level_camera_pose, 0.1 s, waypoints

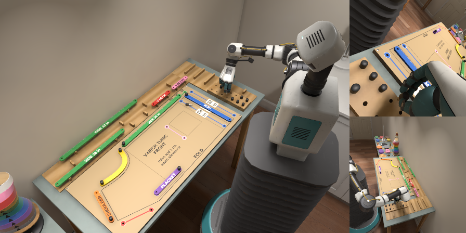R 308 1180 1259, -1 100 -4, -34 -4 -94, 8, tips 15 34 124, 24 57 125, 6 58 125, -9 40 58, -21 40 52. Base. Camera 1248, 0 75 66, 100 0 0
R577795565499600496466496406008t500500500i500500500m500500500r500500500l500500500 B500500500

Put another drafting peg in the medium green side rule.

R574792565499600496467496406000t501509498i499494498m500496498r500501499l500500499 B500499500
